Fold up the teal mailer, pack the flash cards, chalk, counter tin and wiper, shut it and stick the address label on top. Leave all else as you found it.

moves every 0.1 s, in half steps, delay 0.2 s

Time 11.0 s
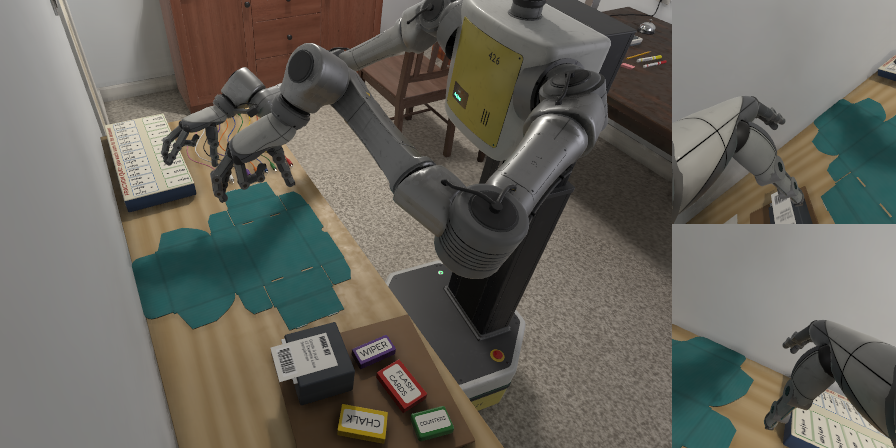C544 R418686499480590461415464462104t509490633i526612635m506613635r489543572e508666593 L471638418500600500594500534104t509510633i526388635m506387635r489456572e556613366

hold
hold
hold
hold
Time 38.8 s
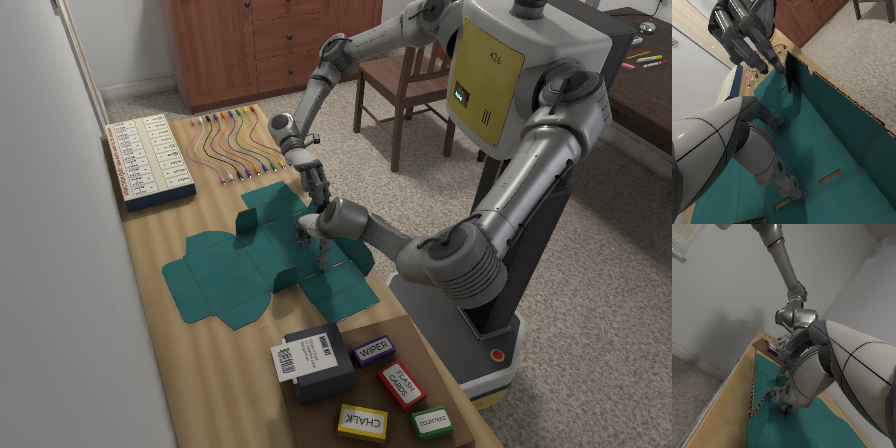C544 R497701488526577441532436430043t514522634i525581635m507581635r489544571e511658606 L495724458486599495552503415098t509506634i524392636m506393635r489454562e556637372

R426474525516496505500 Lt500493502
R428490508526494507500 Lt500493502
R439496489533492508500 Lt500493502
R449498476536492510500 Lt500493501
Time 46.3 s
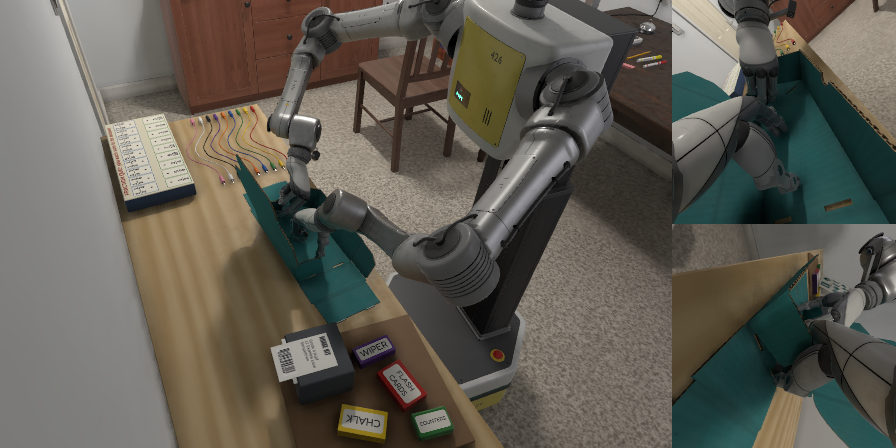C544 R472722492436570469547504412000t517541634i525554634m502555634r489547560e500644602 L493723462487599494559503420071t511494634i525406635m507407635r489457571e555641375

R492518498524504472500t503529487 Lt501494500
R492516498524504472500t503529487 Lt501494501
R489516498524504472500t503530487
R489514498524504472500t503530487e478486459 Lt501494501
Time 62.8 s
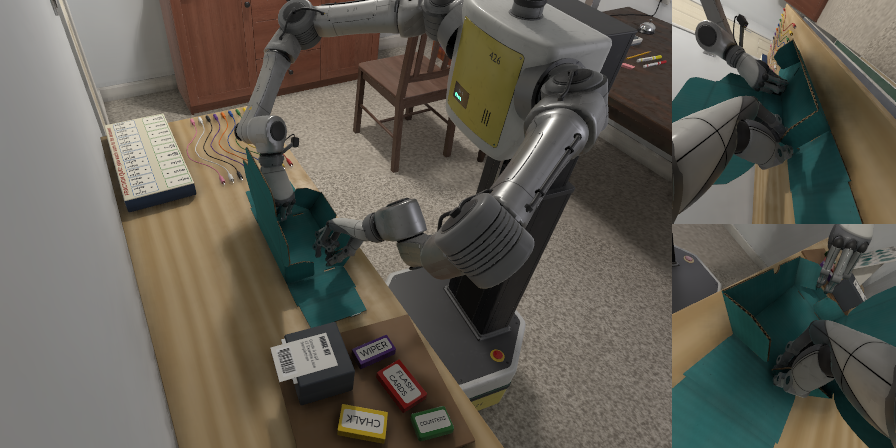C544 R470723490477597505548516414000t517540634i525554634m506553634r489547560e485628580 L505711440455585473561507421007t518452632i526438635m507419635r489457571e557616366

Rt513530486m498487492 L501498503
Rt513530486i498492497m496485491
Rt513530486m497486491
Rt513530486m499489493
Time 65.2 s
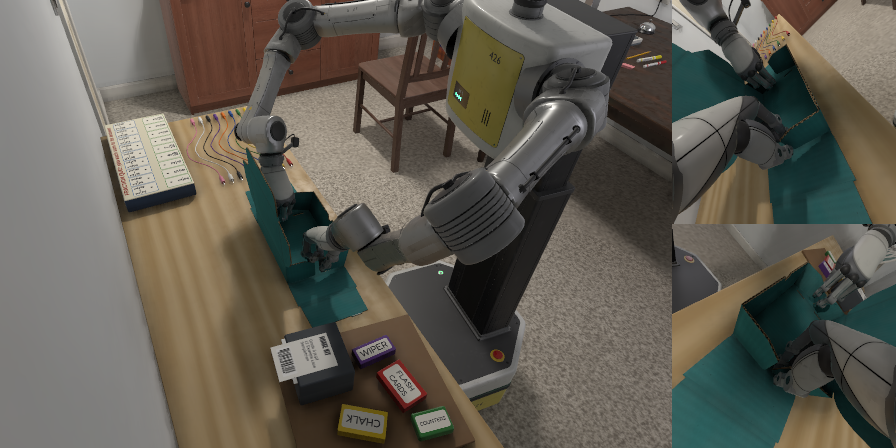C544 R470723490477597505548516414000t517541634i525554634m506553634r489547560e485628580 L500718439493599490557495418007t518452632i526438635m507419635r489457571e552607370

Rt513530486m500489494 L491512504504512486500
Rt513530486m499487493 L493508503503508490500t500499500
Rt513530486m497485490
Rt513530486m498486491 L499508497i498508497
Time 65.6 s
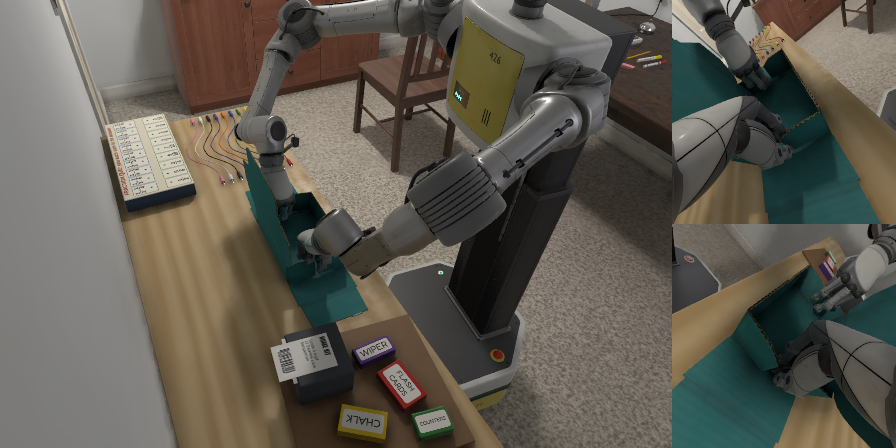C544 R470723491476597505548516414000t517541634i525554634m507554634r489547560e485628580 L499719441502600494550494414007t518452633i526438635m507419635r489457569e547605374

Rt513530486m500489494 Lt501495498
Rt513530486 Lt502491496i499506498
Rt513530486m501490495 Lt502489495m500507500
Rt513530486m501491495 Lt502488495m501506502
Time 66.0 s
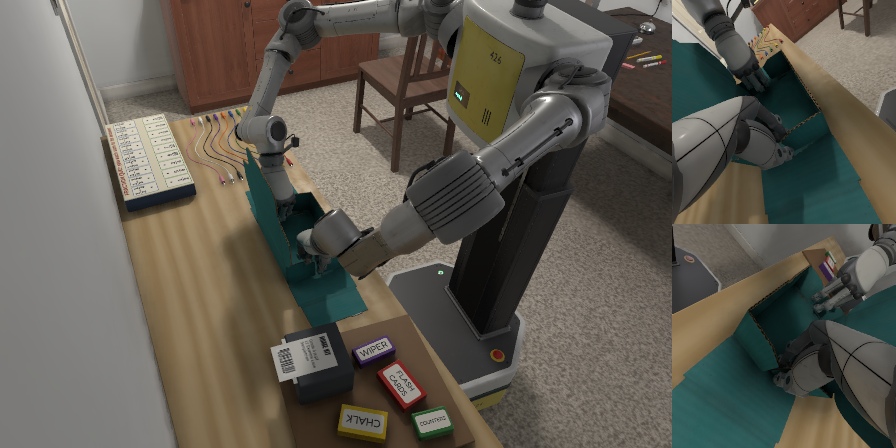C544 R470723491476597505548516414000t517541634i525554634m504553634r489547560e485628580 L499719441502600494550494413009t518454633i525440634m507419635r489457569e547605374

Rt513530487m500489494 Lt503486494m501506501
Rt513530486m498486492 Lt503485494m500506501
Rt513530486m501490494 Lt503484493m500506501
Rt513530487 Lt503484494i498508497m500506501
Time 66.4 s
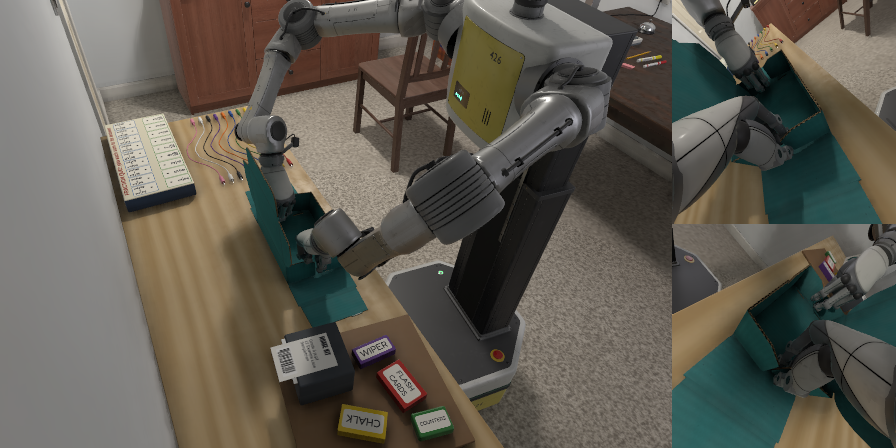C544 R470723491476597505548516414000t517541634i525554634m505553634r489547560e485628580 L499719441502600494550494413003t518452632i526439635m507427637r489457569e547605374

Rt513530486m499487492 Lm500507500
Rt513530486i498492497m497485491
Rt513530486m498486492
Rt513530486m500489494
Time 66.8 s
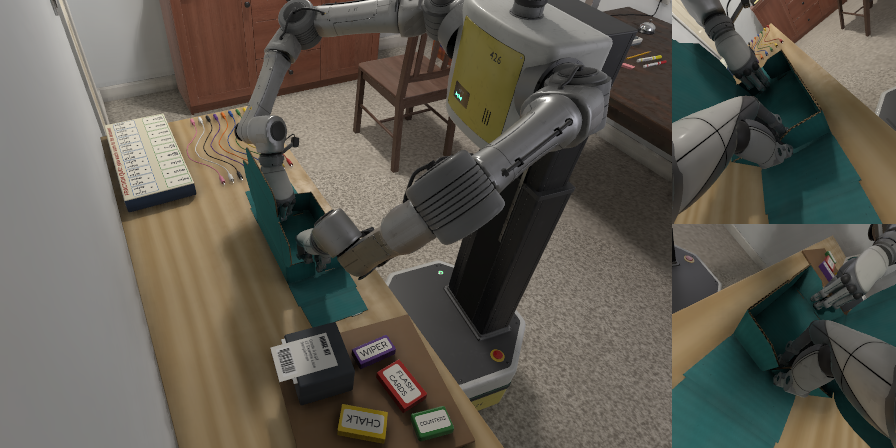C544 R470723491476597505548516414000t517541634i525554634m506554634r489547560e485628580 L499719441502600494550494413000t519450632i526437635m507434637r489457569e547605374

Rt513530486m499487493
Rt513530486m498486492
Rt513530486m499487492
Rt513530486m499488493
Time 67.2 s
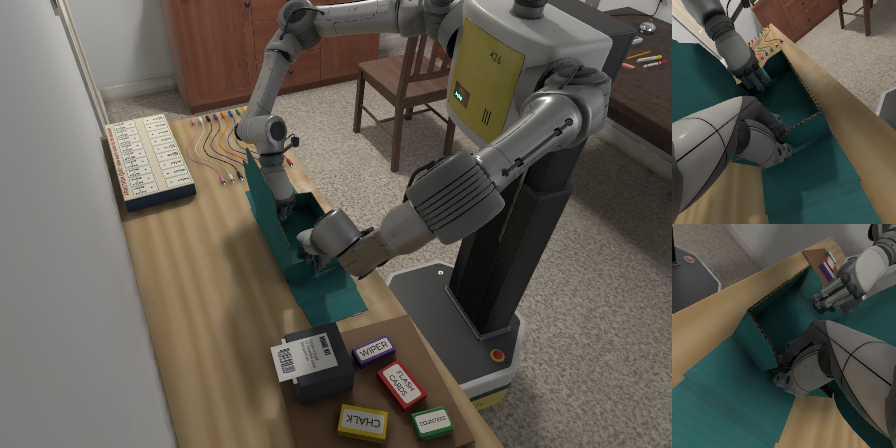C544 R470723491477597505548516414000t517541634i525554634m506553634r489547560e485628580 L499719441502600494550494413000t519450632i526437635m507436637r489457569e547605374

Rt513530486 L498512499498502496500
Rt513530486 L497518501494504494500
Rt513530486m496484490 L497522501494504494500
Rt513530486 L497524501494504494500t500501500m499505499
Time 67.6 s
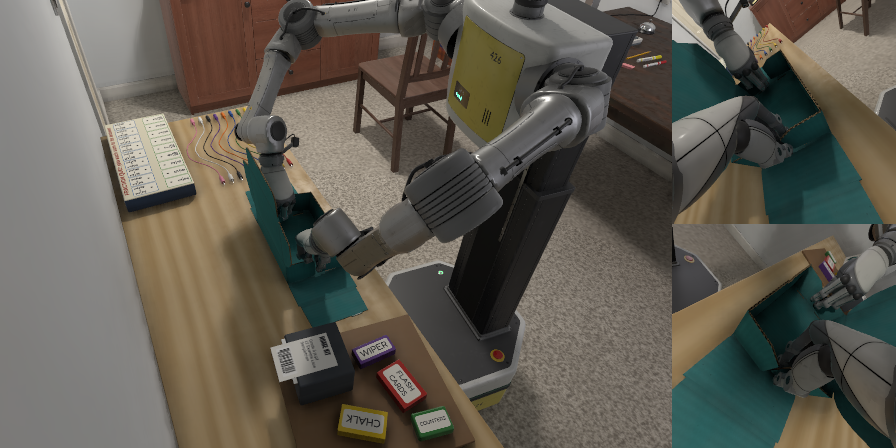C544 R470723491476597505548516414000t517540634i525554634m509553634r489547560e485628580 L498719441502600493549493413000t519450632i526437635m507436637r489457568e546605375

Rt513530486 L500520504494506494500t500502500
Rt513530486m498487492 L502514504493506496500t500502499m500504498
Rt513530486 L503510502t501498498
Rt513530486 Lt502493496
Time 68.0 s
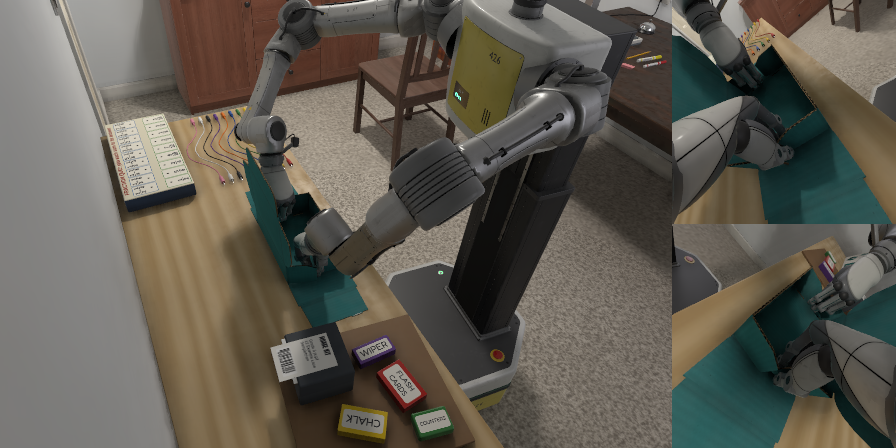C544 R470723491477597505548516414000t517540634i525554634m506553634r489547560e485628580 L498723441505599489545488412000t518455634i525441634m506441636r489457571e541604380

Rt513530486m498486491 Lt502488496
Rt513530486
Rt513530486m498486492
Rt513530486m500488493 L506498501497498505500
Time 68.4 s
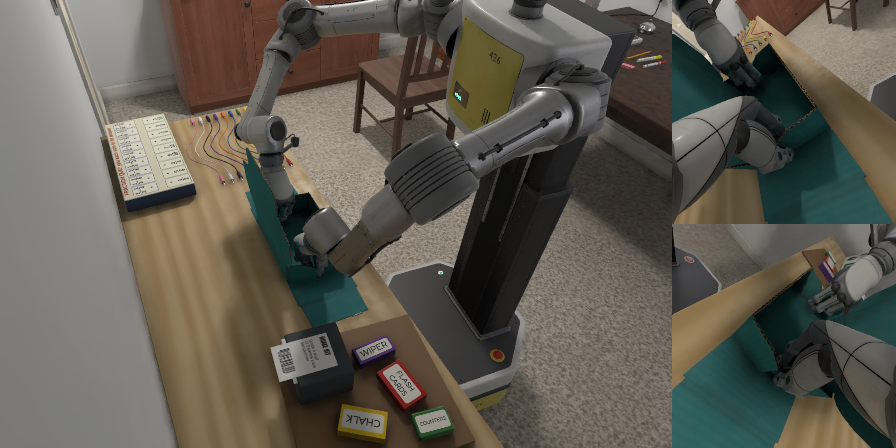C544 R470723491477597505548516414000t517540634i525554634m506553634r489547560e485628580 L498723441506599488544486411000t518455633i525442633m507442635r489457571e540603382

Rt513530486 L509492501494498510500m499500501
Rt513530486m500490494 L509486501494498513500
Rt513530486m503494497 L506484501494498513500
Rt513530486i498492497m504495498 Li499506498
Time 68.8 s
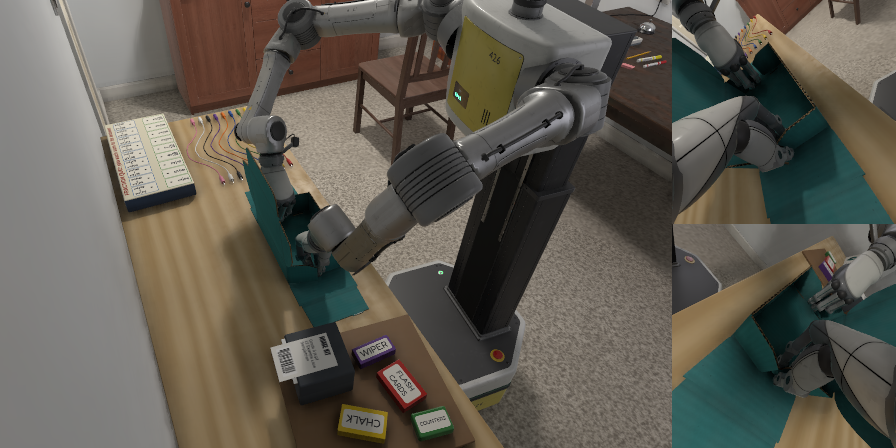C544 R470723491477597505548516414000t517540634i525554634m502553634r489547560e485628580 L498721441500599485546486412000t518455633i525441634m506441636r489457571e541602380

Rt513530487m503493497 L502496501
Rt513530486m500489493 Lt502491497m501500500
Rt513529486m499487492 L502500501
Rt513529486m500488493
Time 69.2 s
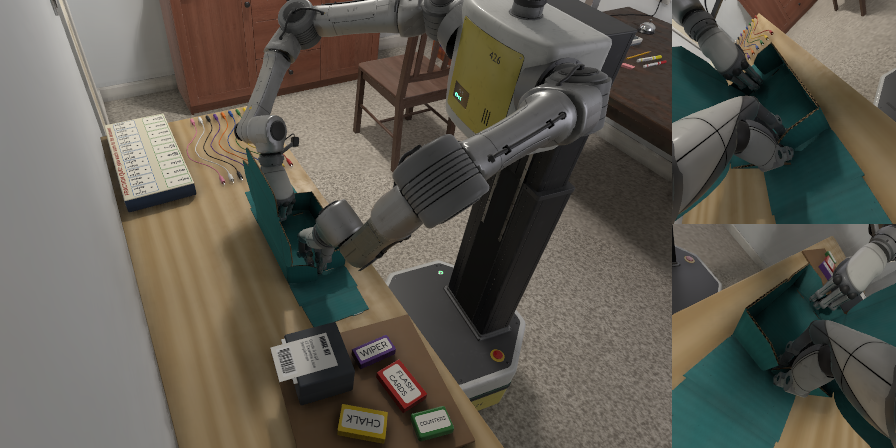C544 R470723491477597505548516414000t517541634i525554634m505554634r489547560e485628580 L499720441497599483547487413000t518454633i525441634m506441636r489457571e542602379

Rt513530486m502492496
Rt513530486m499487492 Lm499494500
Rt513530486m497485491
Rt513530486m499487493 Lm499494500
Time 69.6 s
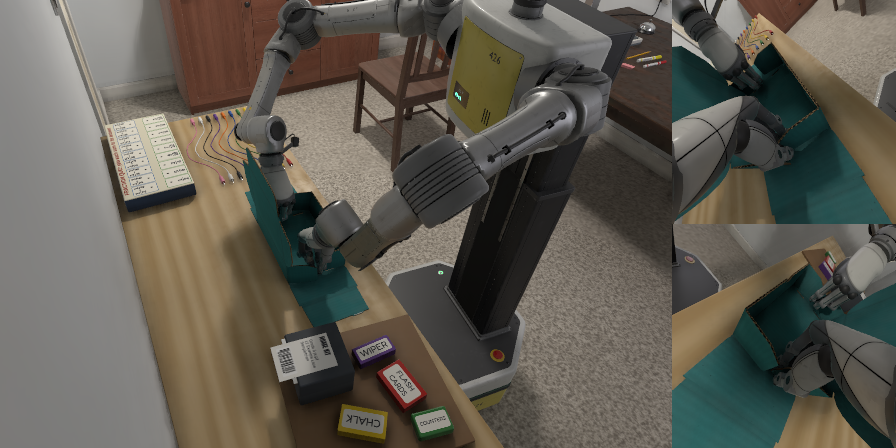C544 R470723491477597506548516414000t517540634i525554634m507554634r489547560e485628580 L499720441497599483547487413000t518454633i525441634m507441636r489457571e542602379

Rt513530486m500488493 Lm500494499
Rt513530486 Lm500494499
Rt513530486 Lm500494499
Rt513530486m503494497 Lm500492500
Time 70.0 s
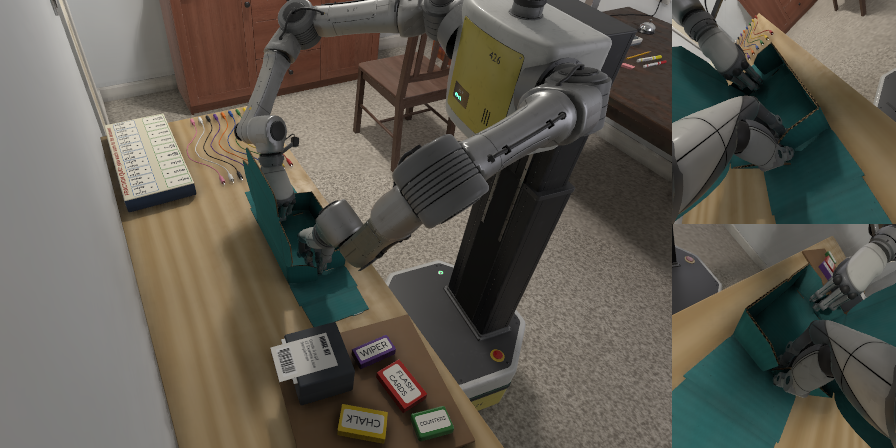C544 R470723491477597506548516414000t517540634i524554634m503553634r489547560e485628580 L499720441497599483547487413002t518454633i525441634m506432635r489457571e542602379

Rt513530486m504495498
Rt513530486m503493496
Rt513530486m500488493
Rt513530486m498486492
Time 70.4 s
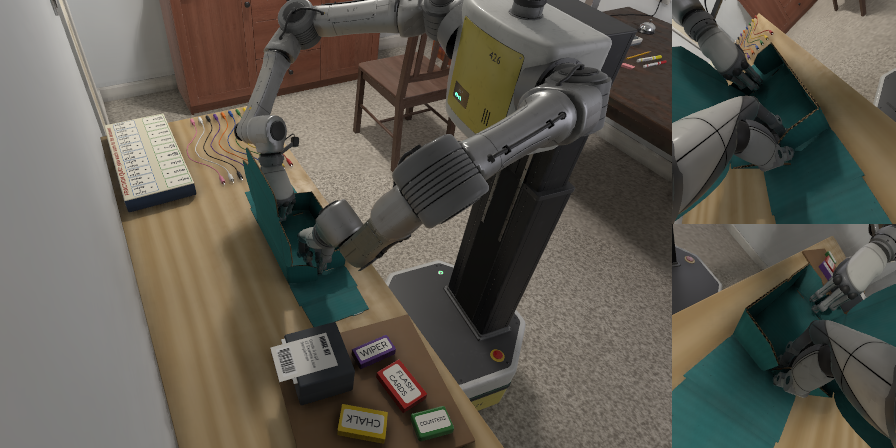C544 R470723491477597506548516414000t517541634i525554634m507554634r489547560e485628580 L499720441497599483547487413006t518454633i525441634m506424635r489457571e542602379

Rt513530486m500488493
Rt513530486m502491495
Rt513530486m500489494 L504498498501494503500
Rt513530486m501490494 L508498491500484504500
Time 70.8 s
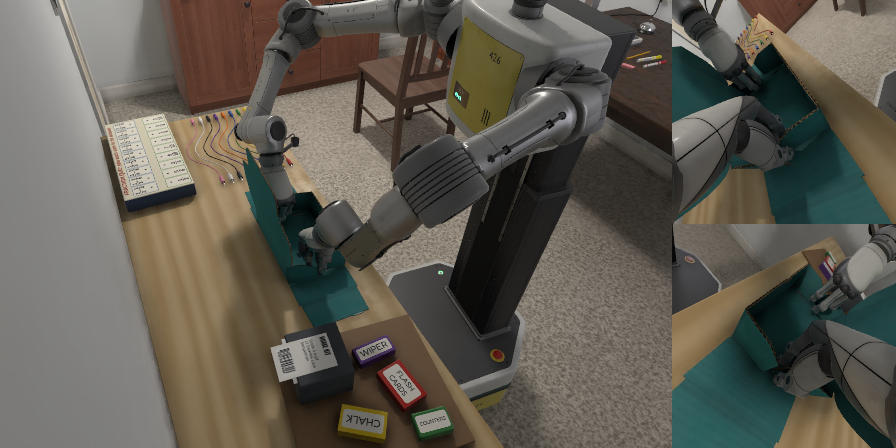C544 R470723491477597506548516414000t517540634i524554634m505553634r489547560e485628580 L499720441497599483547487413006t518454633i525441634m506424635r489457571e542602379

Rt513530486m498487492 L511498486501476505500
Rt513530486m498486491 L513496487501474505500
Rt513530486 L514496485501474505500e521514480
Rt513530486m498487492 L513498487501474505500
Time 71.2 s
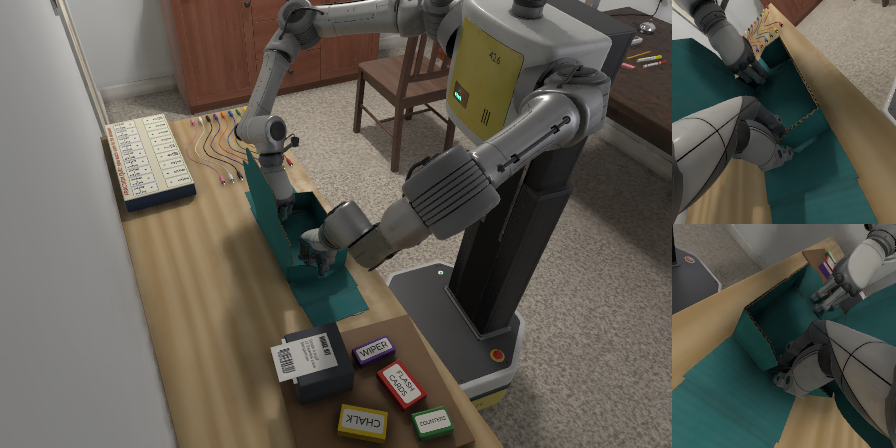C544 R470723491477597506548516414000t517540634i525554634m507553634r489547560e485628580 L500720439496599484560489421005t518454633i525441634m506424635r489457571e547605374

Rt513530486m500489494 L510498492501480505500
Rt513530486m499488493 L505498496
Rt513530486
Rt513530486m501491495
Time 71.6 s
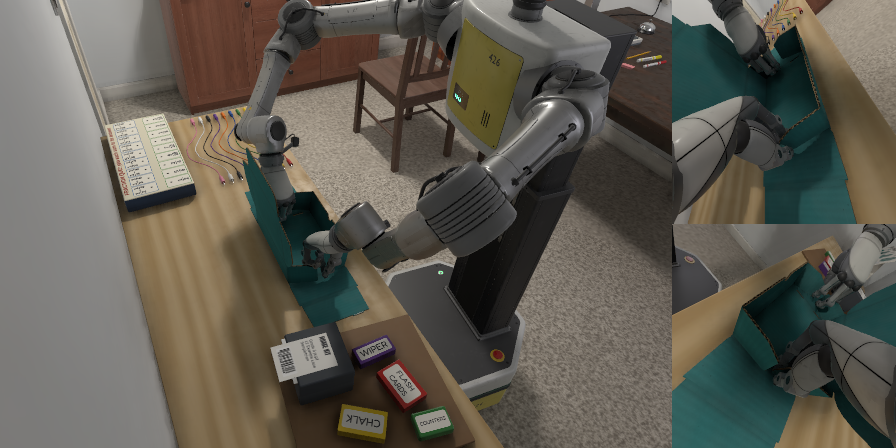C544 R470723491477597506548516414000t517540634i524554634m505553634r489547560e485628580 L502719437495599484571492430005t518454633i525441634m506424635r489457571e551607370

Rt513530486m499487493
Rt513530486m498487492 L499502502500500496500
Rt513530486m499488493 L498508503503502490500
Rt513530486m500489494 L495510504507506485500
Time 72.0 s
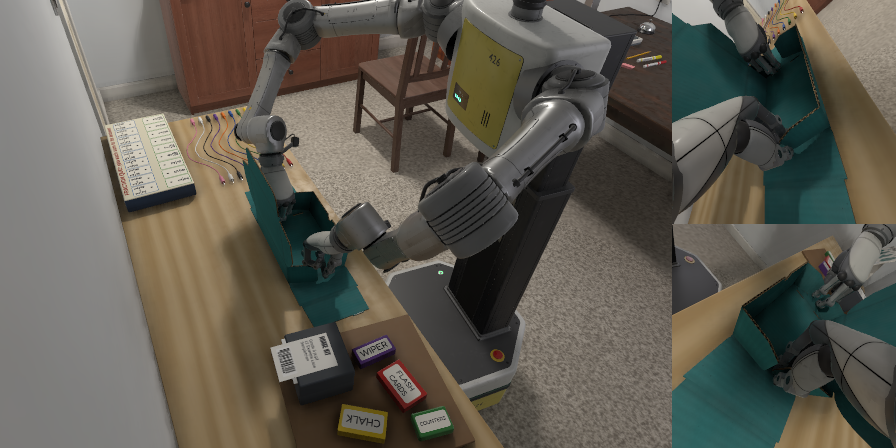C544 R470723491477597506548516414000t517540634i524554634m506553634r489547560e484628580 L502719437496599484571491430005t518454633i525442634m506424635r489457571e550607371

Rt513530486m498486491 L497510505505510484500
Rt513530486m496484490 L493506508503512488500
Rt513530486m497485491 L493504508502514492500
Rt513530486m499488493 L494504510503516495500
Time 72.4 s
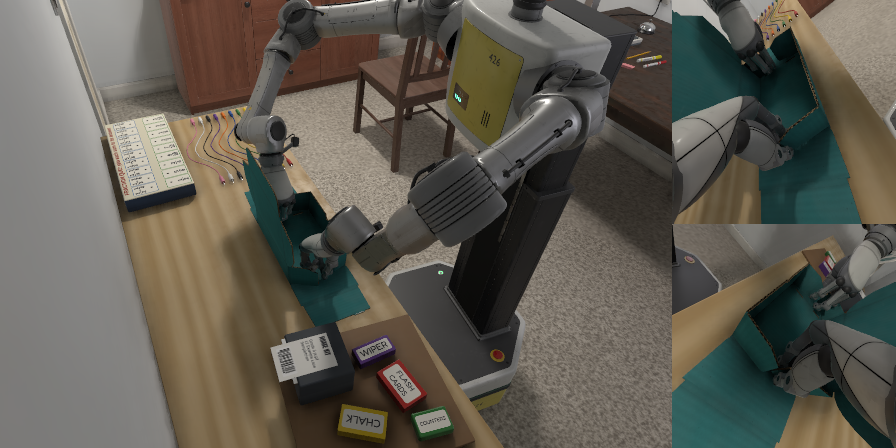C544 R470723491477597506548516414000t517540634i524554634m506553634r489547560e484628580 L501722438505599487565487425005t518454633i525442634m506424635r489457571e546604375

Rt513530486 L494502510502518497500
Rt513530486 L494500510501520498500
Rt513530486m498486492 L496500511500520500500
Rt513530486 L496500511498518499500
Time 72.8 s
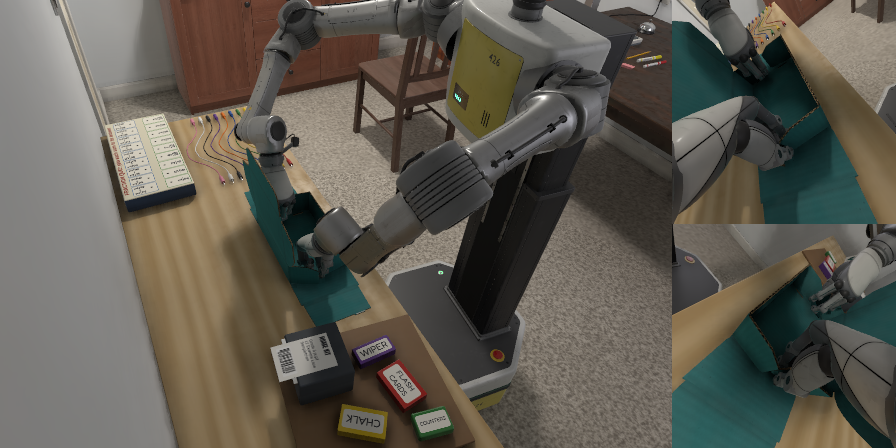C544 R470723491477597506548516414000t517540634i524554634m508553634r489547560e484628580 L500722440507599488555487418004t518453633i525442634m506424635r489457571e543603377

Rt513530486m498487492 L494500513499518497500
Rt513530486m500489494 L497500510501514498500m501491501
Rt513530486 L500500504
Rt513530486m499487493 Li499505498m500491500
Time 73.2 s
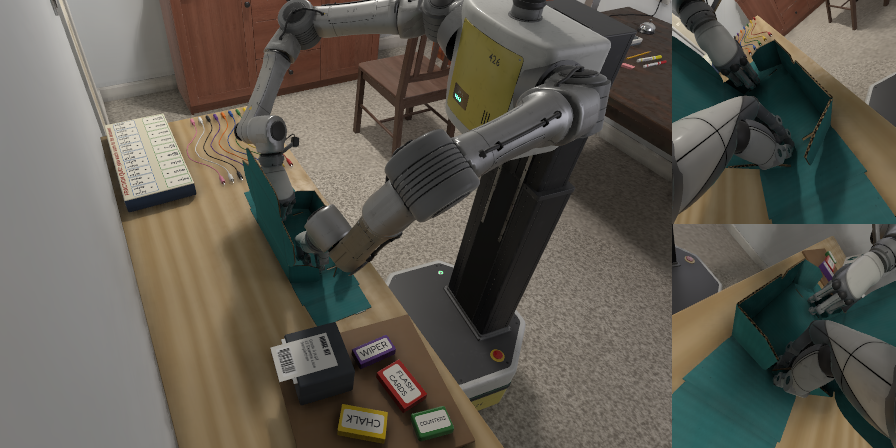C544 R470723491477597505548516414000t517540634i524554634m507553634r489547560e484628580 L498722442506599487543486411002t519450632i525443634m506422635r489457571e539602382

Rt513530486m498487492 Lm500490501
Rt513530486m499488493 Lm500489501
Rt513530486m500489494 L500488507t497518502i501489501m501515501
Rt513530486m499487493 L500466523t496521502i502486501m501518500
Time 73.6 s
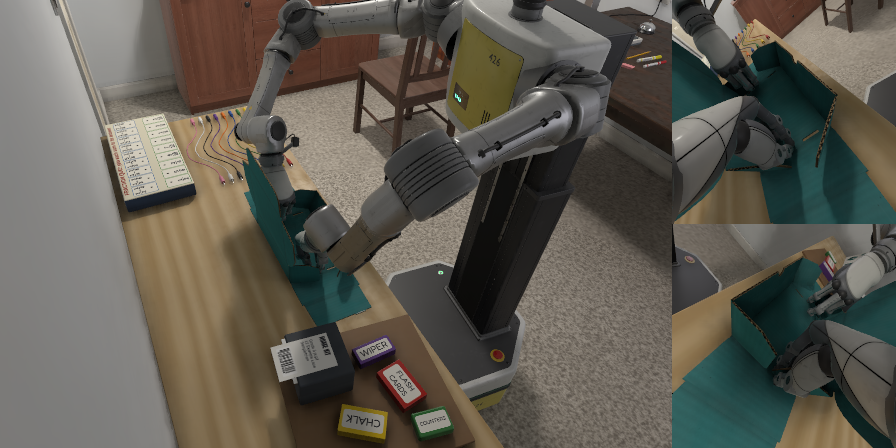C544 R470723491477597506548516414000t517540634i524554634m507553634r489547560e484628580 L498722442506599488542486410007t519451632i526442634m506414635r489457571e539602382

Rt513530486 L500438528t496522502i500484501m500512499
Rt513530486m499488493 L501414522t497516501i499486501m499494500
Rt513530486m501491495 L506406509500496500500t498513500i499487500m500487500
Rt513530486m500489494 L516412500501488503500m500489500
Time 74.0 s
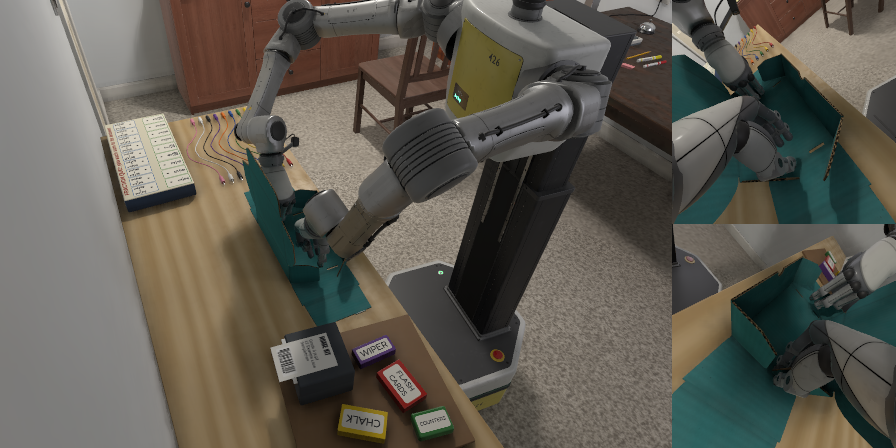C544 R470723491477597506548516414000t517540634i524553634m504553634r489547560e484628580 L498713446506599488542486410028t515472634i527427635m507428635r489457571e538595385

Rt513530486m498486492 L526434495501478505500i500495500
Rt513530486m499488493 L535464493502470508500m500498500
Rt513530486m500489494 L540490492501466510500
Rt513530486m499487492 L543502491501466510500
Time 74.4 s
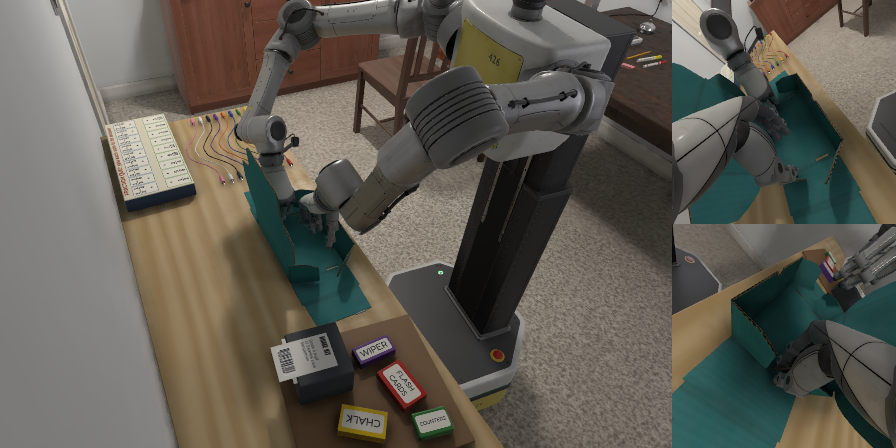C544 R470723491477597505548516414000t517540634i524554634m506553634r489547560e484628580 L502696447504599489553488416051t513482634i526416635m507415635r489457571e544580383

Rt513530486m498486492 L543504491501466510500e530540458
Rt513530486m501490494 L543504491501464510500e526540464
Rt513530486m501491495 L542506493501464510500
Rt513530486m499488493 L544506494501466510500
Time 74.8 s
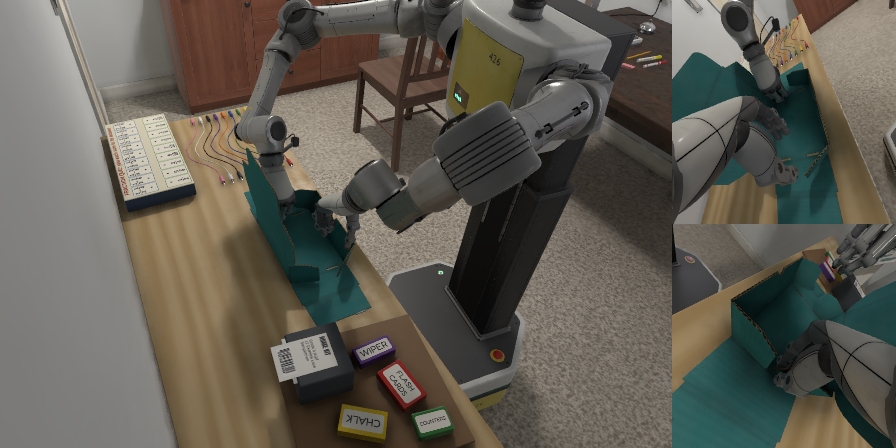C544 R470723491477597506548517414000t517540634i524554634m505553634r489547560e485628580 L510696445499599490574494433051t513483634i526415635m507415635r489457571e552585372

Rt513530486m497485491 L542506493501466510500
Rt513530486m499488493 L542506493501466510500
Rt513530486m500489494 L542506493501464510500e507552488
Rt513530486m499488493 L543506495500464512500e499558497
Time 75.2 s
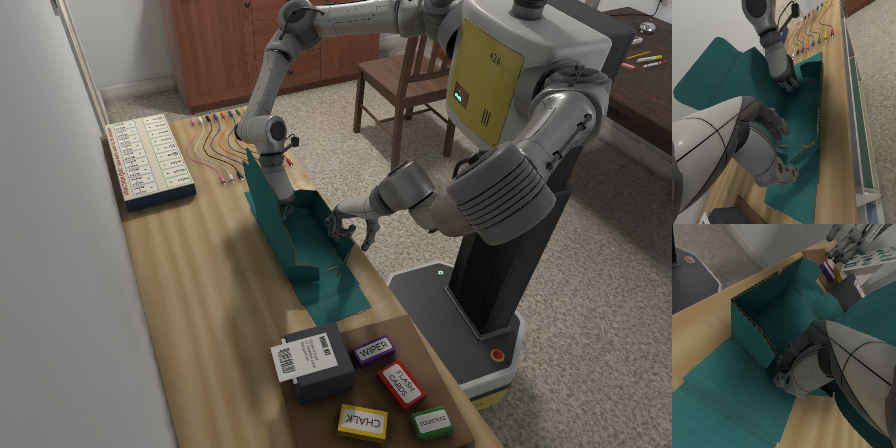C544 R470723491477597506548516414000t517540634i524553634m506553634r489547560e485628580 L519698443495599490589500455051t513483634i526415635m507415635r489457571e558596366

Rt513530486m498486492 L542510504501468510500e452516537
Rt513530486 L533508499500474507500e397438592
Rt513530486i498492496m499488493 L513502494498486503500e415424582
Rt513531486m500490494 Le465460539
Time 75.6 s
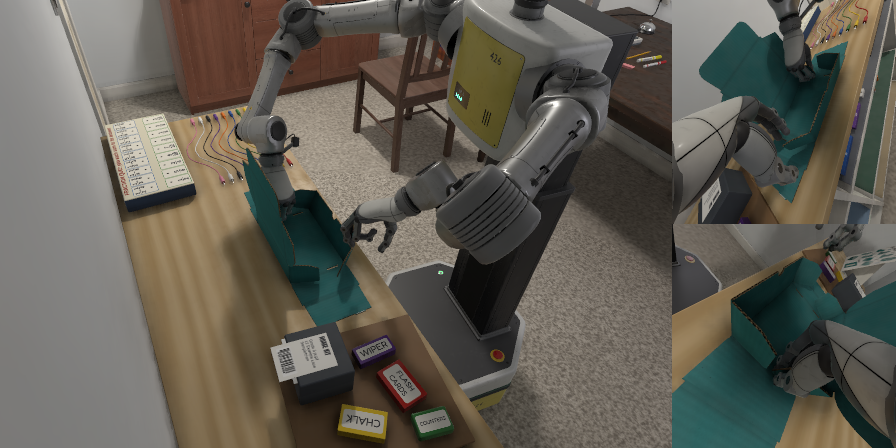C544 R470723491477597506548517414000t517540634i524553634m506553634r489547560e485628580 L528699442489599490597508478051t513483634i526415635m507415635r489457571e556605366

Rt513530486m499488493
Rt513530486i499492497m497485491
Rt513530486m499488493
Rt513530486m501490495 L500500500
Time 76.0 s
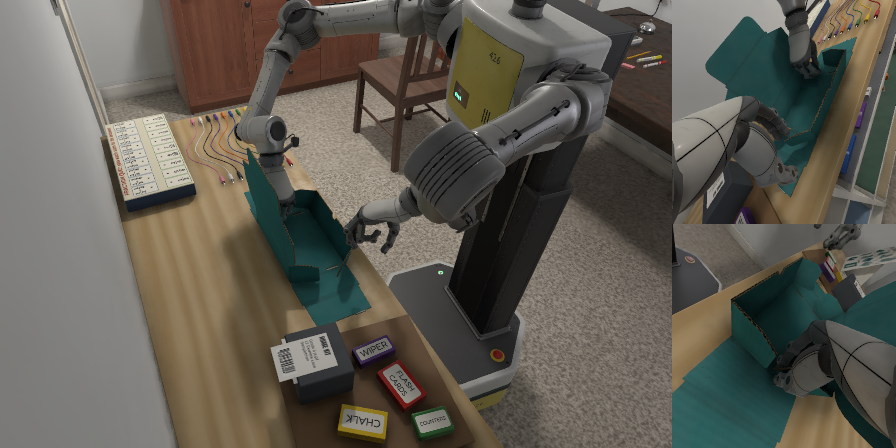C544 R470723491477597506548517414000t517540634i524553634m505553634r489547560e485628580 L529699441489599489598509482051t513483634i526415635m507415635r489457571e545596377

Rt513530486i498493497m499489493 L500522496498490499500e504536489
Rt513531486m497486491e500510496 L502548489499478497500e512582479
Rt513530486m496484490 L499564486499470497500e522608476
Rt513530486 L494562487499468497500e526606481
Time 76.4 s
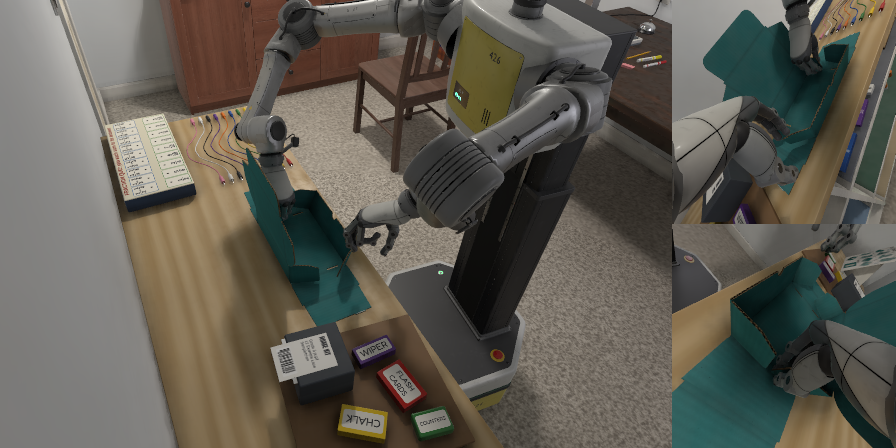C544 R470723491477597505548516414000t517540634i525554634m509553634r489547560e485628580 L529702441490599488599508487051t513483634i526415635m507415635r489457571e545598376

Rt513531486m498486492 L480536498501470498500e524584487
Rt513531486i498492497m499488493 L468506511505474503500e516554493
Rt513531486i498493497 L462494521507476504500e497532510
Rt513531486m500490494 L461492530507478504500
